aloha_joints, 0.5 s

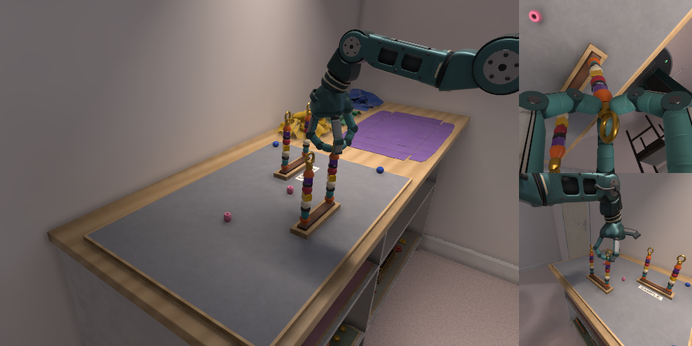R joints 3 34 63 5 -70 170, 588 -22 169, -20 -2 -98, -97 -11 20, 11, tips 0 -14 136, 12 7 136, -12 7 136. Torso joints 836. Base. Camera 259 738 510, 52 -73 -44, -81 -59 2
[0.051, 0.601, 1.107, 0.080, -1.220, 2.973, 0.08, 0.000, -0.014, 0.136, 0.012, 0.007, 0.136, -0.012, 0.007, 0.136, 0.836, 0.000, 0.000, 0.000]

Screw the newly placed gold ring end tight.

[0.052, 0.596, 1.120, 0.090, -1.231, 2.953, 0.00, 0.000, -0.013, 0.136, 0.011, 0.007, 0.136, -0.011, 0.007, 0.136, 0.836, 0.000, 0.000, 0.000]
